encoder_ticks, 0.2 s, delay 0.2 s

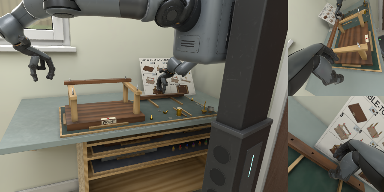R joints 59 65 -102 107 16 -52 111, 558 -226 77, 1 0 -100, 97 -25 1, 39, tips 17 19 123, 26 75 125, 6 75 124, -13 40 66. L joints 36 87 -42 74 129 -74 -81, 516 503 239, -1 1 -100, -37 93 1, 45, tips 16 -16 124, 26 -77 125, 6 -77 124, -13 -41 66. Torso joints 770. Base. Camera -419 670 432, 76 -58 -29, -60 -80 4
2721,2784,886,3262,2235,1455,3313,39,17,19,123,26,75,125,6,75,124,-13,40,66,2457,3035,1566,2886,3516,1202,1130,45,16,-16,124,26,-77,125,6,-77,124,-13,-41,66,770,0,0,2048

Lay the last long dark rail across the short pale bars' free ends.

2699,2735,869,3192,2211,1483,3340,40,17,19,123,26,75,125,6,75,124,-13,40,66,2457,3037,1567,2888,3517,1202,1131,45,17,-15,124,26,-77,125,6,-77,124,-13,-41,66,770,0,0,2048
